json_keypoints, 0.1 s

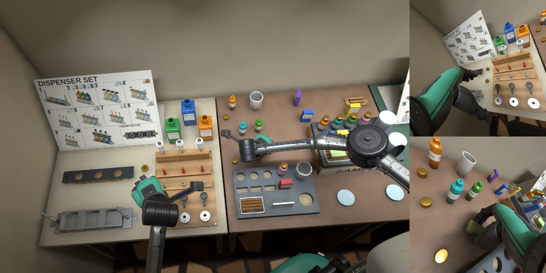R 582 -104 20, 1 0 -100, 29 -96 1, 29, tips 15 24 124, 24 68 126, 6 69 125, -10 43 56, -22 42 51. L 538 295 241, 1 1 -100, -100 0 -1, 96, tips 15 12 123, 21 -106 124, 4 -106 125, -13 -107 122, -28 -104 102. Base. Camera 216 294 1056, 45 -23 -87, -53 -84 -6
{"right": {"points": [581.2, -103.4, 140.4, 574.7, -80.3, 20.3, 589.0, -127.4, 20.6], "thumb": [14.9, 24.1, 124.1], "index": [23.6, 68.1, 125.6], "middle": [6.2, 68.6, 124.8], "ring": [-10.0, 43.2, 55.7], "little": [-22.1, 41.7, 50.6]}, "left": {"points": [537.6, 294.7, 361.4, 480.4, 295.5, 241.0, 596.4, 295.4, 241.9], "thumb": [15.1, 12.0, 123.1], "index": [21.1, -105.7, 124.2], "middle": [4.0, -106.2, 125.3], "ring": [-12.5, -106.9, 121.5], "little": [-28.1, -104.4, 102.2]}, "base": [0.0, 0.0, 0.000]}

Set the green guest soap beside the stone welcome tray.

{"right": {"points": [581.3, -103.3, 136.4, 577.0, -87.6, 16.3, 586.9, -120.1, 16.5], "thumb": [16.0, 35.5, 121.3], "index": [22.7, 61.9, 124.2], "middle": [5.8, 63.5, 123.4], "ring": [-10.3, 42.6, 56.0], "little": [-21.6, 41.7, 50.9]}, "left": {"points": [537.5, 294.7, 361.5, 480.4, 295.5, 241.1, 596.4, 295.4, 241.9]}}
